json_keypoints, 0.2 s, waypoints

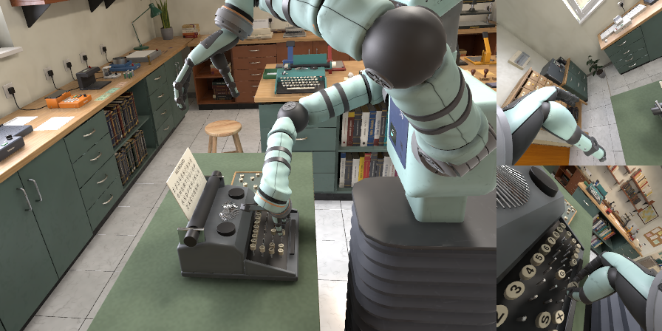R 364 -5 75, 0 0 -100, -26 -96 0, 4, tips 14 26 105, 14 49 106, 6 37 56. L 469 241 544, 0 0 -100, -87 -50 0, 81, tips 13 10 103, 18 -89 104, 3 -90 105. Base. Camera 306 888 746, 14 -88 -46, -99 -12 -7
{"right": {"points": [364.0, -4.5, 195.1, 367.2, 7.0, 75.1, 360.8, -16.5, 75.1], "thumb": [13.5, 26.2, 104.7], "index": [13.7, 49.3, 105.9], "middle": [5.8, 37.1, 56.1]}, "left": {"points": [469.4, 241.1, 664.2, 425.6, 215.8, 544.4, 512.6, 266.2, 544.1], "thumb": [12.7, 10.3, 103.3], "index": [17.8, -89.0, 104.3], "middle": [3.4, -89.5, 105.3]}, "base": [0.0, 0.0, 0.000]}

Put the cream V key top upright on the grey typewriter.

{"right": {"points": [364.1, -5.6, 190.4, 367.1, 3.4, 70.3, 360.7, -15.5, 70.4], "thumb": [13.8, 32.5, 103.2], "index": [14.3, 42.8, 103.3], "middle": [5.7, 37.1, 56.7]}, "left": {"points": [469.7, 241.0, 664.2, 425.3, 216.3, 544.5, 512.9, 265.8, 544.0]}, "base": [0.2, 0.5, 0.001]}
